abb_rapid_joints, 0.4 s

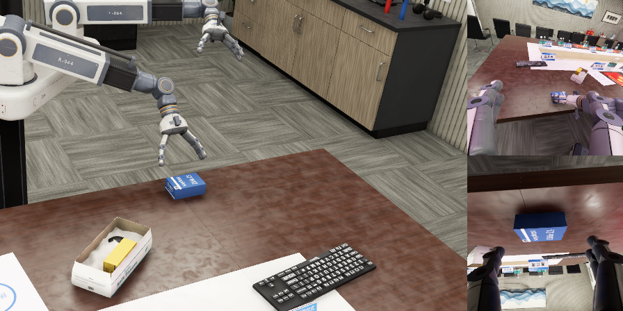R joints -26 72 79 -49 -64 1, 604 -88 92, 51 -51 -69, 71 70 1, 126, tips 0 -74 146, 12 73 147, -12 73 147. L joints 27 94 94 70 -90 11, 619 203 365, 45 -82 -34, -85 -52 12, 126, tips 0 75 145, 12 -74 147, -12 -74 147. Torso joints 666. Camera 1098 -1781 1119, -17 86 -49, 96 26 12
T_ROB_R: MoveAbsJ [-25.7,72.1,78.8,-49.5,-63.7,0.9], vmax, fine, tool0;
T_ROB_R: g_MoveTo 126.1;
T_ROB_R: Set_thumb [0.0,-73.8,145.8];
T_ROB_R: Set_index [11.5,73.3,146.7];
T_ROB_R: Set_middle [-11.5,73.3,146.7];
T_ROB_L: MoveAbsJ [27.1,93.7,94.0,70.2,-89.6,11.4], vmax, fine, tool0;
T_ROB_L: g_MoveTo 126.1;
T_ROB_L: Set_thumb [0.0,75.2,145.4];
T_ROB_L: Set_index [11.5,-74.1,146.5];
T_ROB_L: Set_middle [-11.5,-74.1,146.5];
Set_torso [665.7];

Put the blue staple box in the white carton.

T_ROB_R: MoveAbsJ [-25.3,71.1,80.1,-49.9,-62.8,1.4], vmax, fine, tool0;
T_ROB_R: Set_thumb [0.0,-73.7,145.9];
T_ROB_R: Set_index [11.5,73.3,146.8];
T_ROB_R: Set_middle [-11.5,73.2,146.8];
T_ROB_L: MoveAbsJ [27.0,93.8,93.3,70.2,-89.6,11.6], vmax, fine, tool0;
